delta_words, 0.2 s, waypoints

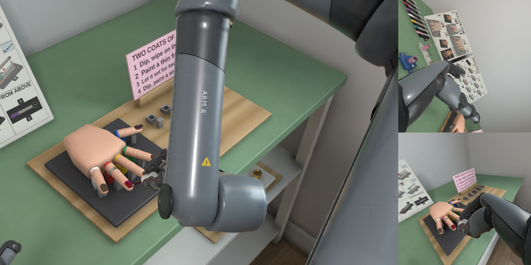R -29 599 512, -67 71 21, 27 -3 96, 8, tips 17 34 124, 24 58 125, 6 59 125, -14 43 56. L -212 435 251, 1 -15 99, 96 -28 -5, 96, tips 17 13 122, 29 -106 123, 6 -107 125, -18 -107 121. Base. Camera 702, 6 69 72, 100 -8 0

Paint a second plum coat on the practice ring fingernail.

R right 6 up 5 near 2 close 8t502515495i499492497m500493497r500500500 L right 0 B500500500
